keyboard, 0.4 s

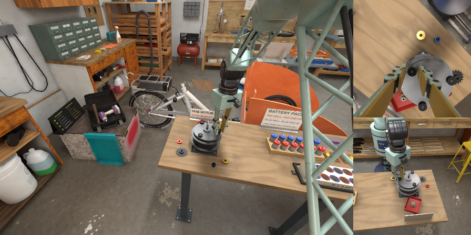R 238 587 668, 0 100 0, -92 0 -40, 35. Base. Camera 732, 0 60 80, 100 0 0

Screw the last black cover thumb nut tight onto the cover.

> q30
